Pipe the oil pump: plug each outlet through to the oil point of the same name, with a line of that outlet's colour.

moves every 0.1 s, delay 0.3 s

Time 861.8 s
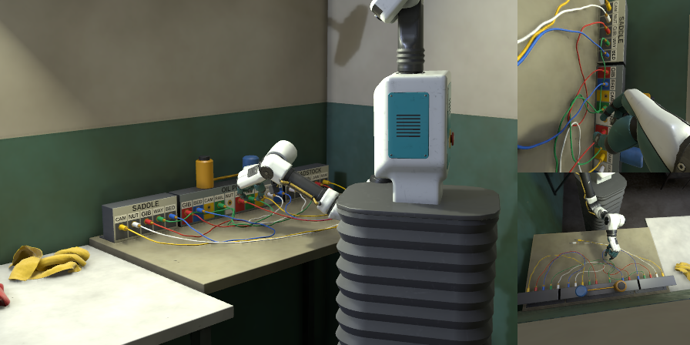C512 R492635796508574567401500511012t515527625i516566626m506543574r490540566l478539559e574632729

R508500498500504500500
R516501498500508500500
R524502499500513500500
R529500500501516500500
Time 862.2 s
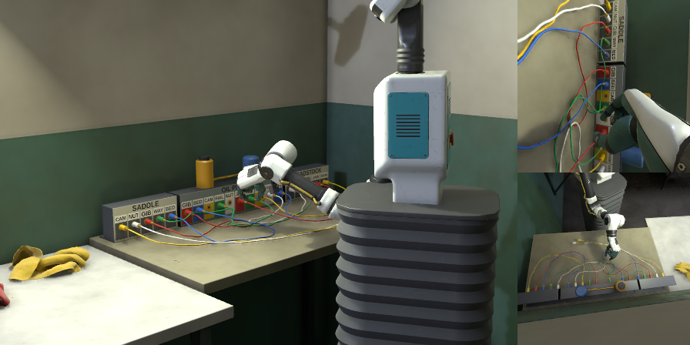C512 R493635797508574566401500512012t515527625i516566626m506543574r490540566l478539559e574632729

R532498501501518500500
R532497501500519500500
R531497501500519500500
R531497501501519499500
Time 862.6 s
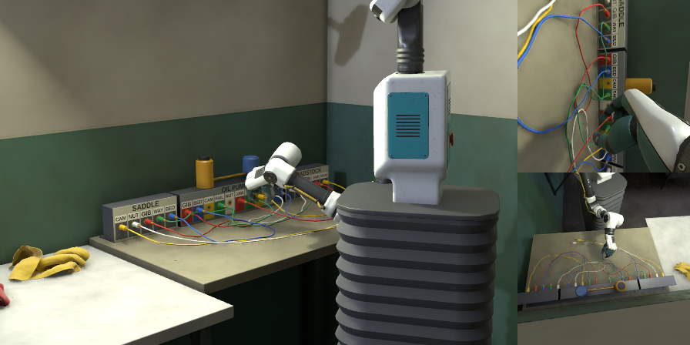C512 R504637796521574564405500531012t515527625i516566626m506543574r490540566l478539559e579633726

R532497501501519499500
R533497501500519499500
R532498500500519499500
R533498500500519499500
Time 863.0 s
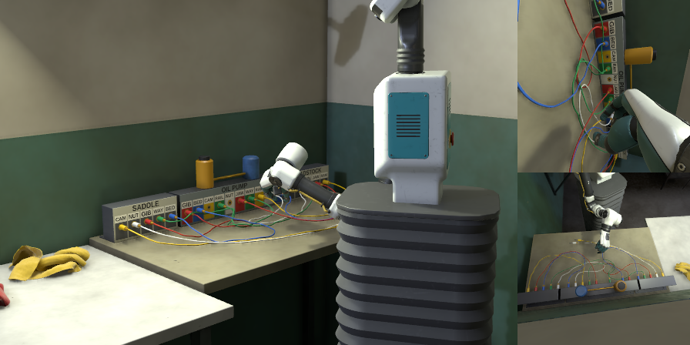C512 R518636797538574556418500557012t515527625i516566626m506543574r490540566l478539559e582634726

R534500499500519499500
R535501498500519500500
R537503496501519500500
R538506495501519499500
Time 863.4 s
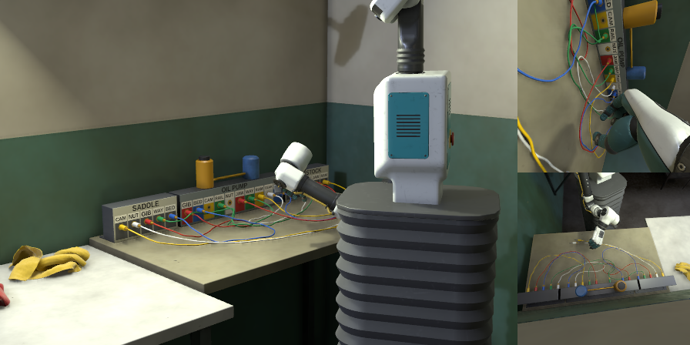C512 R533636797552574543436500577012t515527625i516566626m506543574r490540566l478539559e586635729

R541511492500519499500
R541514489500517499500
R534515488500513499500
R524514489500509499500
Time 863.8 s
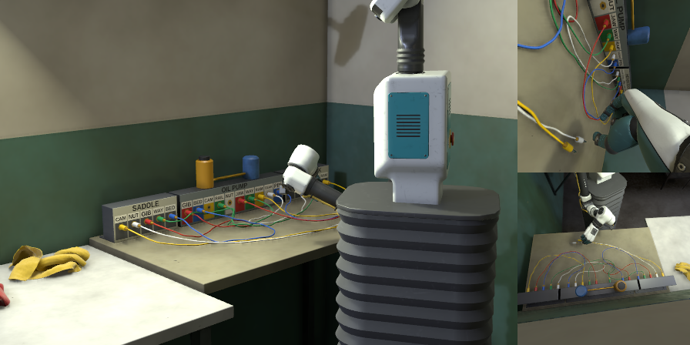C512 R549638795562573527460500592012t515527625i516566626m506543574r490540566l478539559e595635731

R512508493500505500500
R504502497
hold
hold
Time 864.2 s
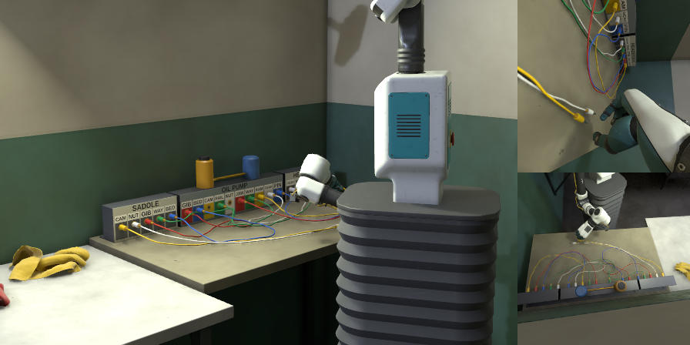C512 R562644791566573517476500597012t515527625i516566626m506543574r490540566l478539559e603635730

hold
hold
R499499499
R498499499
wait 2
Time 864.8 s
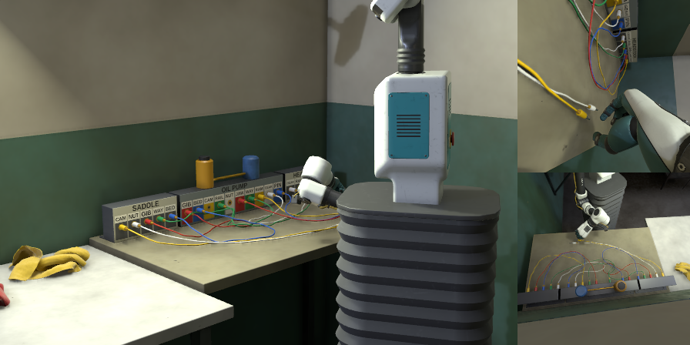C512 R563645790566573515478500597012t515527625i516566626m506543574r490540566l478539559e605635730

hold
R499500500500497500500
R498502501500493500500
R497504502500489500500
R497506502500486500500
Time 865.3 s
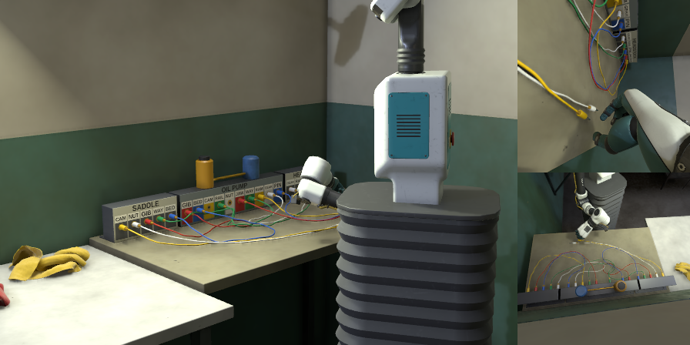C512 R563645790566573516476500597012t515527625i516566626m506543574r490540566l478539559e605635730

R497510501500484500500
R497513501500485500500
R498517502500491500500
R498519502
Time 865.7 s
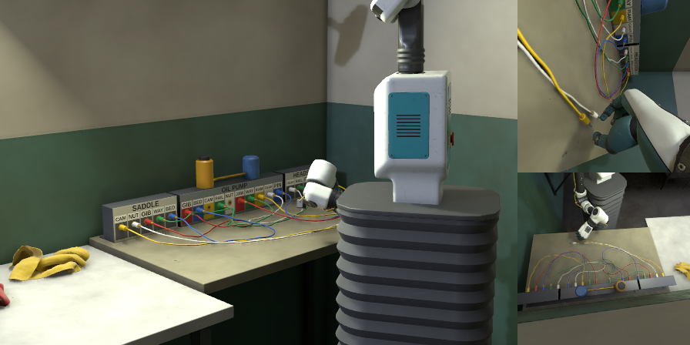C512 R561649792562573529458500591012t515527625i516566626m506543574r490540566l478539559e611635726

R498516501
R498511500t500505500i500493500
R499506499
Rt500505500i501493500
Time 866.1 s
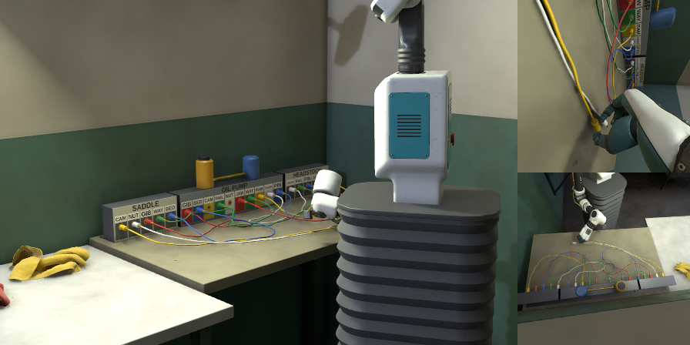C512 R561656793560573533451501587012t515527625i516566626m506543574r490540566l478539559e615634725

Rt499505500i501490499
Rt500505500i502489499
R501503499t500505500i501494499
R501502498t500505500i501495498
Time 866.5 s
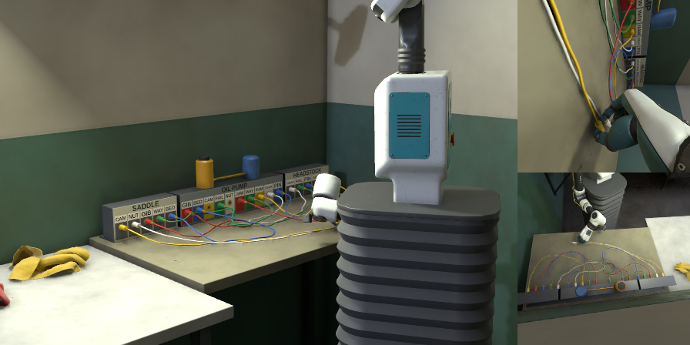C512 R560657793559573535451499587005t515533625i515563627m506543574r490540566l478539559e615634725

Rt500504499i502488497r500500499
R501502498t501508497i503483496m500500497r500500498l501500498
Rt501511496i504478494r500500497
Rt501512496m500500497r500500497l501501497
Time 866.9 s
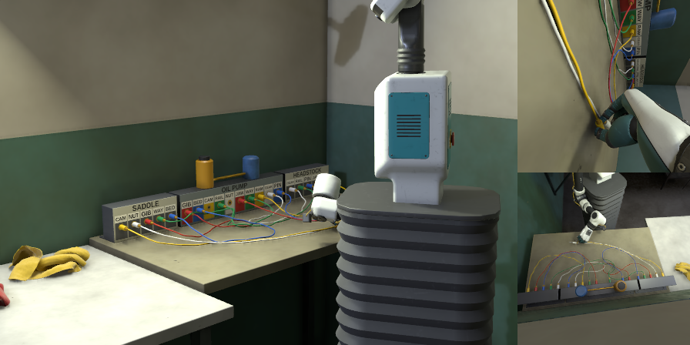C512 R560657793559573534450499587001t515537625i515563627m506544575r490540566l478539559e615634725

R501502498m500500497r500500497
Rm500500497r500500497l501500498
Rm500500497r500500497l500500498
R501501498m500500497r500500497l500500498
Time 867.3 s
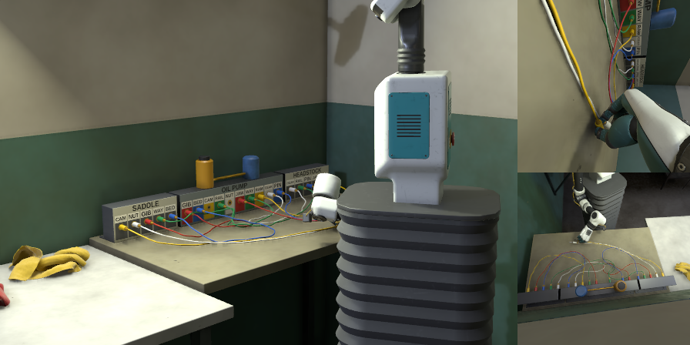C512 R560656793559573534450499587000t515536625i516560627m506544571r490540563l479540556e615634725

R500498498499499500500
R499493498499497500500i502480494m500500497r500501497l500501498
R496488498499493499500
R493484498500490499500m500500497l500501498
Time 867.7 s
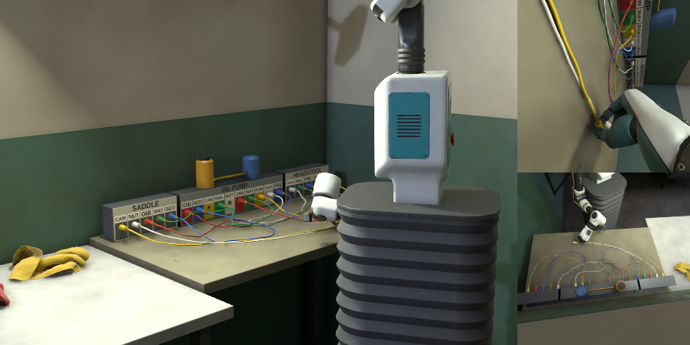C512 R560656793559573535450499587000t515536625i517559627m506544567r490540560l479540554e615634725

R488482498500486500500t501515495i503482494r499501498l500501498
R485482498500484500500
R482484499500482500500m500501499
R480486499500482500500
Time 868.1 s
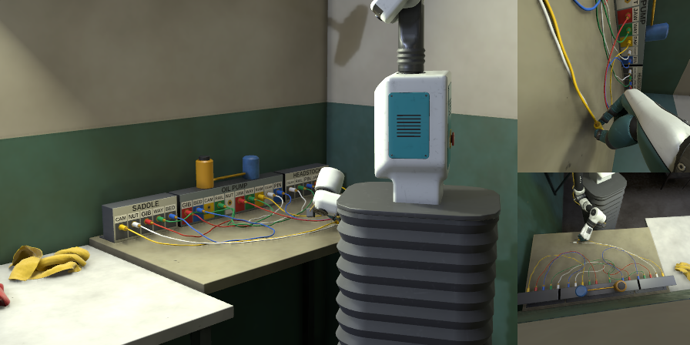C512 R557651793554573542438500579001t514533625i516556627m506544564r490541557l479541552e616634724

R479488500500482501500t502516495m500501499r500502499
R477489500500481501500
R477491500500481500500
R476492500500482500500
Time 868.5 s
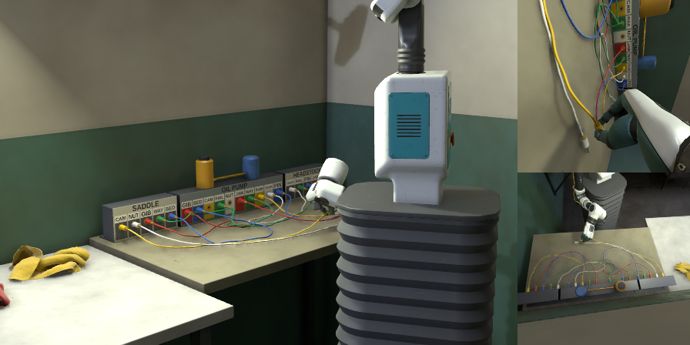C512 R549645794541573555420500560002t514533625i516556627m506545563r490542556l478542551e616634723

R476492500500482500500
R475492501500481501500
R475494501500481501500
R475495502500482500500
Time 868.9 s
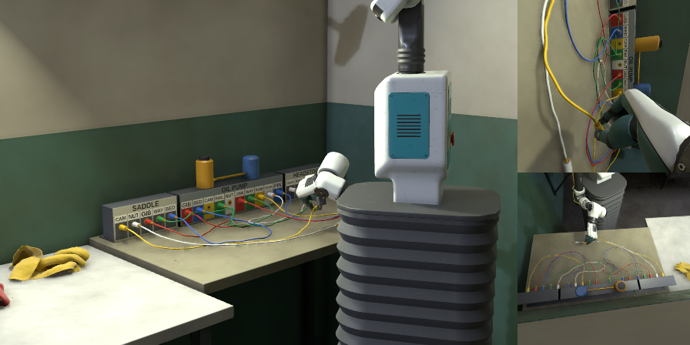C512 R538642794525573563407501536002t514533625i516556627m506545563r490543556l478542551e615634726

R474495502499482500500
R472495502499482500500
R472496502500482500500
R472497503500482501500
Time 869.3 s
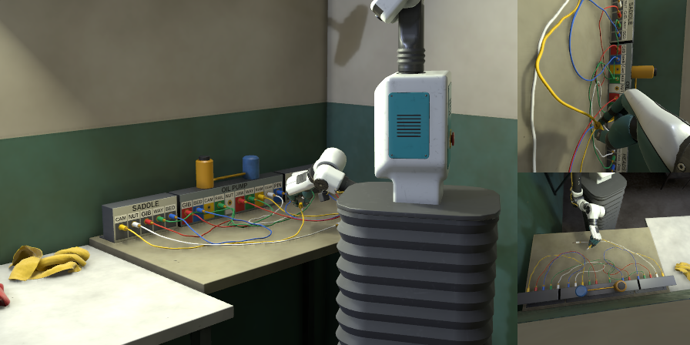C512 R527640796506574567400500509002t514533625i516556627m506545563r490543556l478542551e614633736

R471497503500481501500
R470497504500481500500
R469499504499482500500
R468499504499482500500
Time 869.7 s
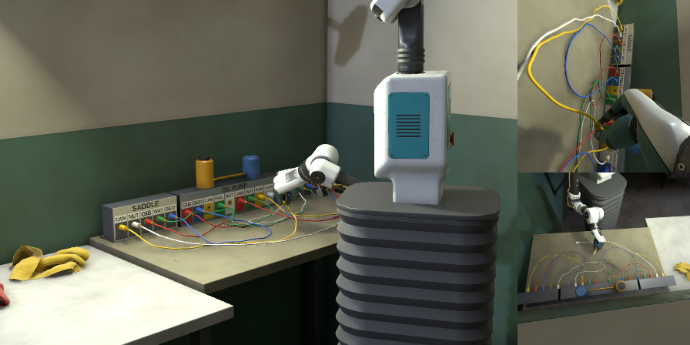C512 R514639797488574567402500482002t514533625i516556627m506545563r490543556l478542551e612631749

R467499505500481500500
R465500506500481501500
R463502507500482501500
R460504509500483500500
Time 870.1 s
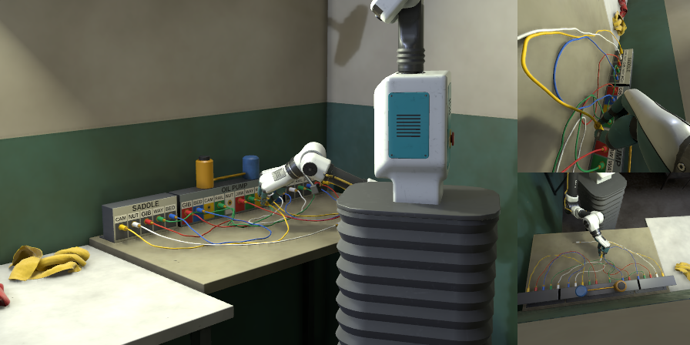C512 R500639799471574561410501456002t514533625i516556627m506545563r490543556l478542551e605628760

R457506511499486500500
R454508512499490500500
R461509511500495500500
R471509510
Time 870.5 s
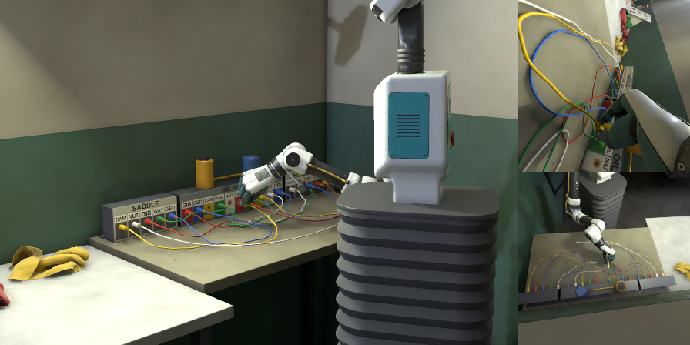C512 R482641804457574551424500436002t514533625i516556627m506545563r490543556l478542551e589625766

R482508508
R490506505
R496503502
hold
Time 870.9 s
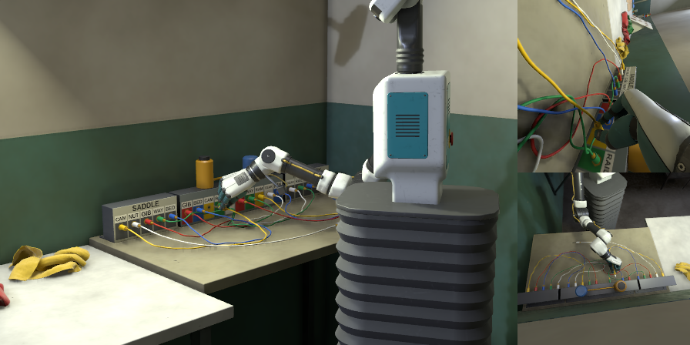C512 R468646809455575549427500432002t514533625i516556627m506545563r490543556l478542551e574622765

hold
hold
R501498499
hold
R502498499
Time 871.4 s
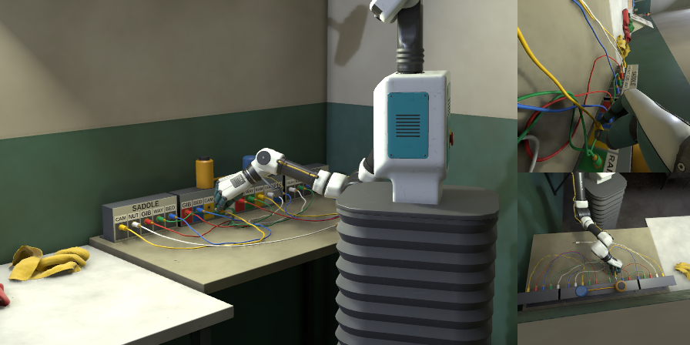C512 R467647809455574549426500432002t514533625i516556627m506545563r490543556l478542551e572622764

R502498499
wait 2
R498496499500503500500
R496495500500506500500
R496496500
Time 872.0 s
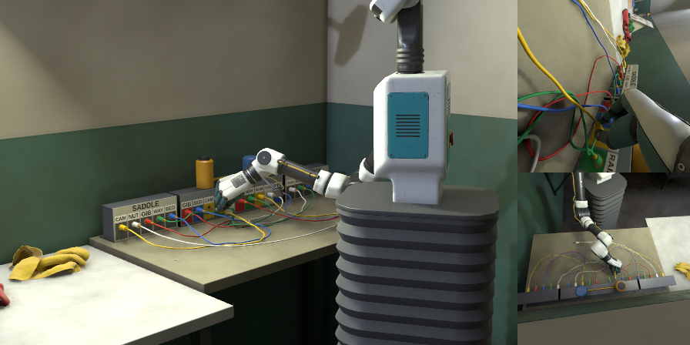C512 R467647809455574549426500432002t514533625i516556627m506545563r490543556l478542551e573622765

R497497501
R497498503
R497498503
R498498502
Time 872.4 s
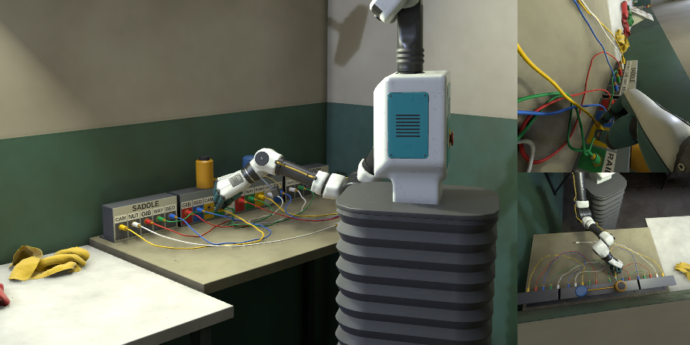C512 R466647810458575551423500436002t514533625i516556627m506545563r490543556l478542551e571622763

R498498502t503516495i503484494
hold
hold
hold
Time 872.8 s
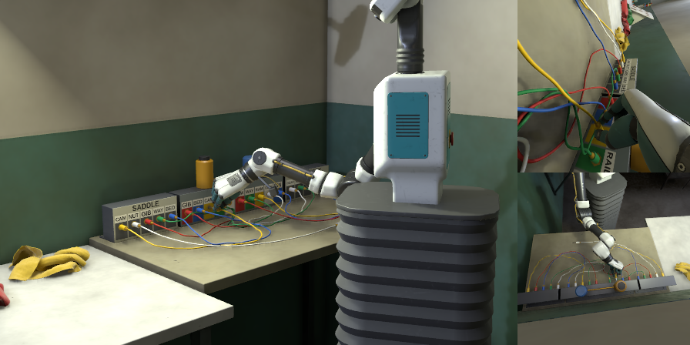C512 R465647811458575551423500436002t514533625i516556627m506545563r490543556l478542551e569621764

R499498500t503520493i503479492m500500501r500500501
R498498502t505533486i506466483m500500502r500499502l500500501
R496498504t507546474i510454469m500500501
R496498505t507546473i510453468r499500500
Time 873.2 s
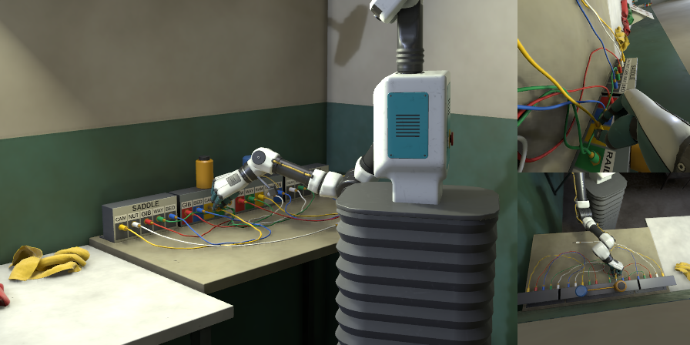C512 R464647812457574551423500436002t515533625i517556627m506545563r490543556l478542551e569621764

R497498505m500500499r500500499
R498498503t506535483i508463479
Rt502511497i502485495r501500500
R501498498t500497501i500500499m500500501r500500501
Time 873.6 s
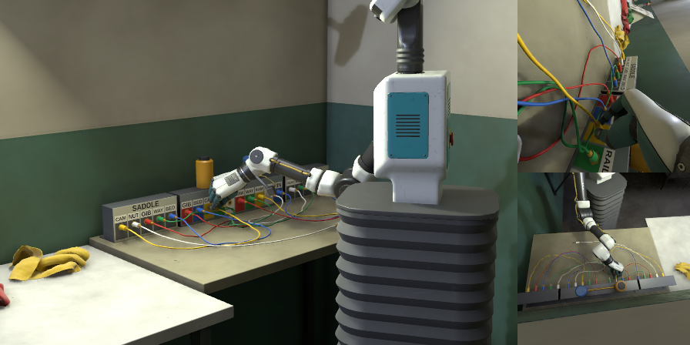C512 R463647814458575551423500436000t514536624i516556627m506545564r490543557l478542552e566619765

R508500492501497501500t500496500i500502499
R514502487501495501500t501495500i500504500
R513502488501496501500t501494499i499507499m500498503r500500502l500499501
R506499494t501505499i500498499m500499510r500498509l501497508
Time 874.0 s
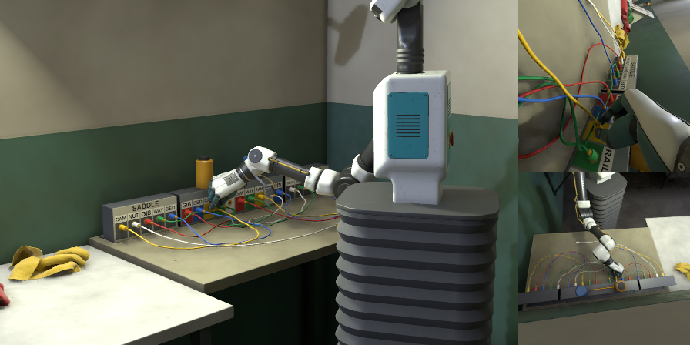C512 R462647814457574551423500436003t514533625i516558627m506545564r490543557l478542552e568620765

Rt500509498i501491497m500499509r500498508l501498507
Rt500506500i501495500l501499506
R499499500t500502500i500498500
Rt501507498i501493498m500500499r500500499l500500499
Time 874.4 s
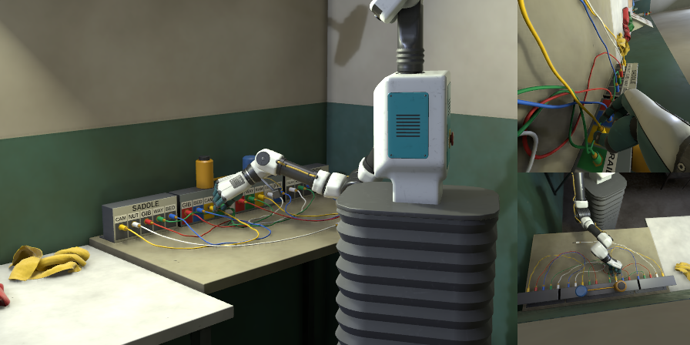C512 R466647811454573550426500432008t515529624i515562626m506543568r490542560l478540554e572622765

R500498500m500500497r500500497l500500498
R500498501t501509497i502492497l500500497
R499498502t501509497i502491497m500500497r500500497
R497498504t501510497i502490496m500500497r500500497l501501498
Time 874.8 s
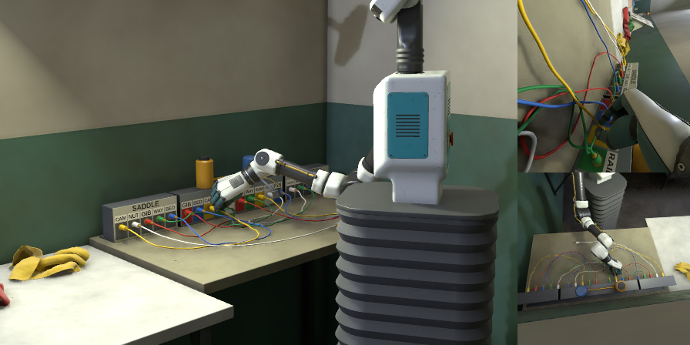C512 R466648811454573550426500432000t515537624i516555625m506544574r490541566l479539559e572621765

R496497506t500511497i501489496m500500497l501501498
R496497507t500512496i501488495m500500497r500500497l501501498
R495499508t501513495i502487494m500500497l500500498
R495498508t501512496i502487495m500500497r500501497l500500498
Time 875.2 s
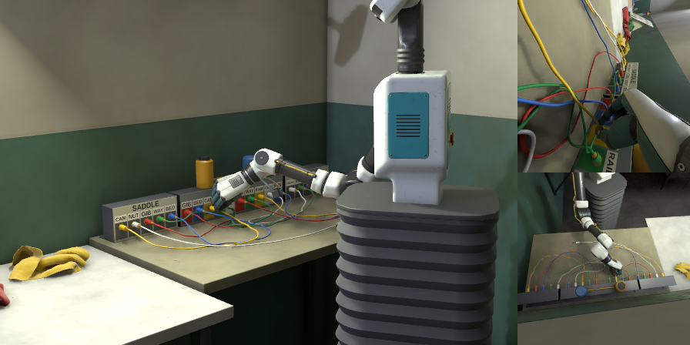C512 R465648812454573550426500432000t516538623i517554625m506544569r490541561l479540556e570620765

R495498508t501510497i502488496m500500497l500500498
R495498508t501511496i502487495m500500497r500501498l500501498
R494498509m500501498
R493499510t500510497i501488496m500501498r499501498l500501499
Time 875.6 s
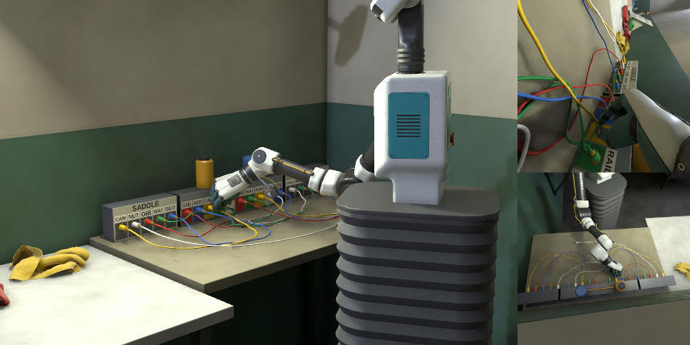C512 R464647814454574549427500432000t516539623i517555625m506544566r490541558l479540553e568619766

Rt499509497i500489496l500501499
R494499509t499511496i501487495
Rr500501500
Rt498510497i502488496r500501500
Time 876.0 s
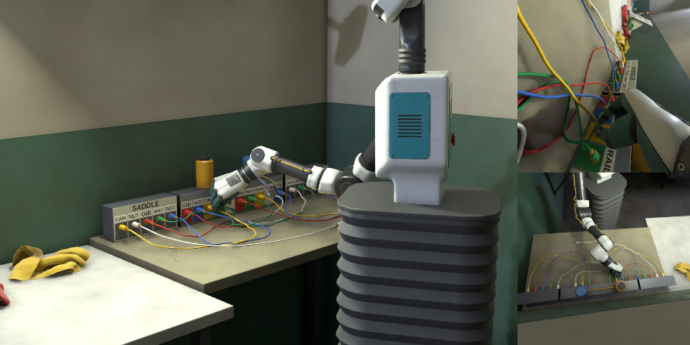C512 R463647814454574549427499432000t518539623i517555625m506545563r490542556l478541552e567618767

R495500508
R498500503t498511496i501487495
R501500498t498510496i501488495
R502500497t498509497i501489496
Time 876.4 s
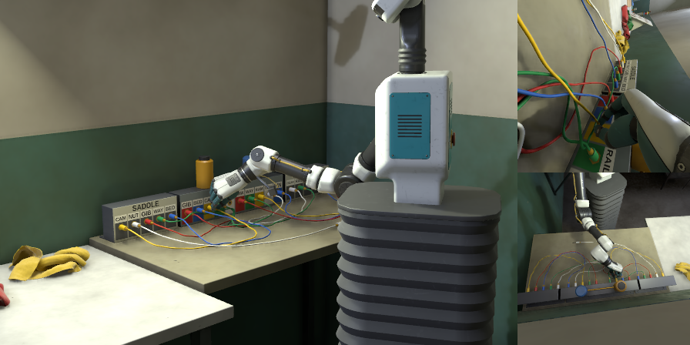C512 R463647814454574549427499432000t519539623i517555625m506545563r490543556l478542551e567618767

Rt499508498i501491497
Rt500504499i501495498m500500502r500499502l500499501
Rt499495500i499504500m500499507r500499504l501499503
Rt499490500i499510500m500500507r500497507l501497506
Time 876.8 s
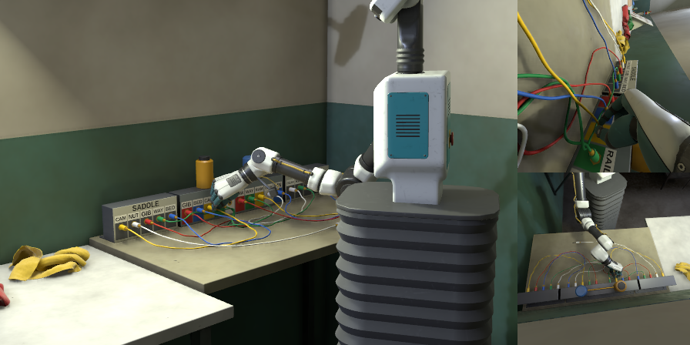C512 R463647814454573550426500432000t516539624i516555625m506545563r490543556l478542551e569619766

Rt499489501i499511501m500499509r500498508l501498507
hold
Ri499503500r500500502
Rt500499500r500500501l500500501
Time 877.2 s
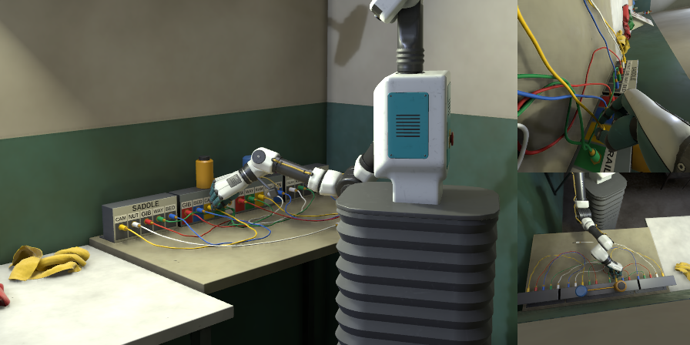C512 R463648814454573550426500432007t515531624i515563625m507544570r490540563l479539557e569619766

Rm500500501
hold
R500498498
hold
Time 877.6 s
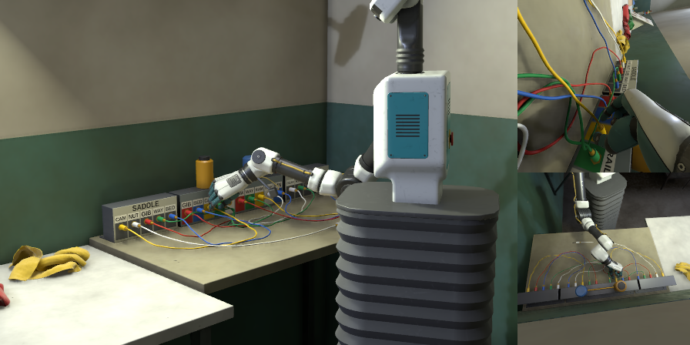C512 R463648814454573550426500432011t515528624i515565625m507543574r490540566l478539559e569619766

hold
hold
R505498494
R509498490t500501500i500499500
R507499492t501509498i501492498m500500499r500500499
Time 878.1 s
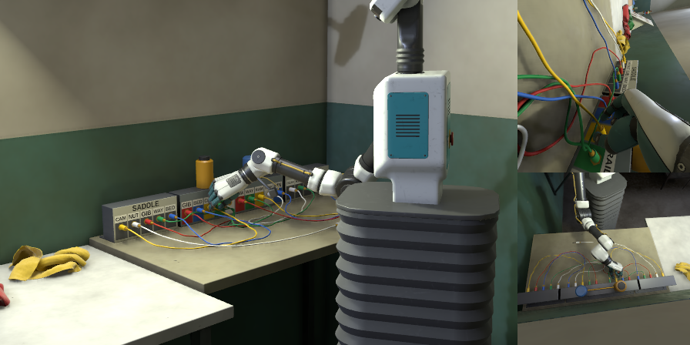C512 R463648814454573550426500432011t515528624i515566625m507543574r490540566l478539559e568620766

Rt500503500i500497500m499500500r500500501
Rt501512497i502489497m500500498r500500499l501500499
Rt500498501i500502501m500500501r500500501l501500500
Rt501508498i501493498m500500499r500500499l500500499
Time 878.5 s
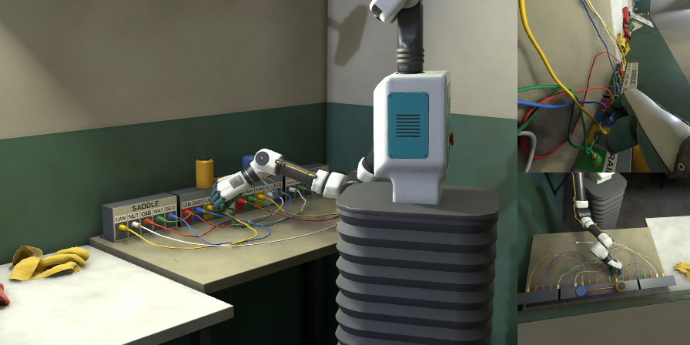C512 R466648811454573550426500432004t515533623i516561624m506543574r490540565l478539559e571621765

Rt500496501i499505501m500500501r500500501l500500501
R502498498t499496501i499503501
R502498498t499500502i499501502
R501498499i500499501
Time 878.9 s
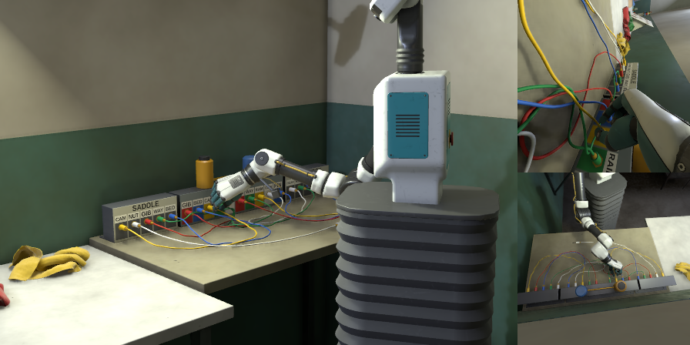C512 R465648811454573550426500432000t516537623i516557624m506543574r490540565l479539559e571621765

Rt500504500i500496500
R499498500t501505499i501495499r500500499
Rt501510497i502490497m500500497r500500498l500501498
R499498500t500503499i500498499m499500500r500500499l500501500
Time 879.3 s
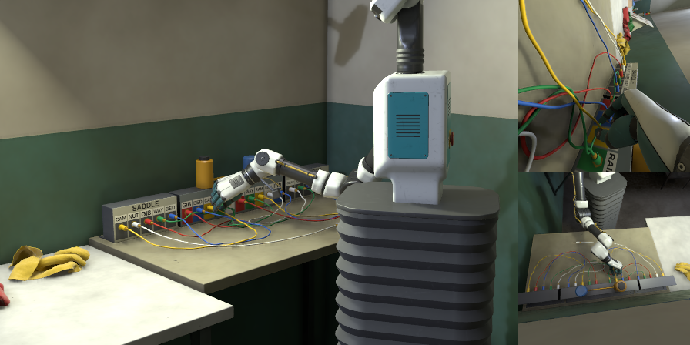C512 R466648811454573550426500432000t515536625i516559625m506543574r490540566l479539560e571621765

R499498500t499498501i499501501m500500501r500500501
R499498502r500500501l500500501
R498498504t499499500i500501500
R497498505t500499500
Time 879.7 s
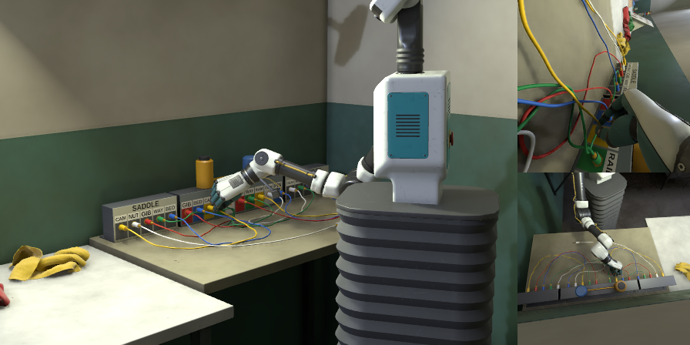C512 R465648812454573550426500432000t516539624i516556625m506543574r490540565l478540559e571621765

R497498504
R497497504t500499500i500500501
R496497505t500502499i500501500
R496498505t500507498i500496499m500500498r500500499l501500499
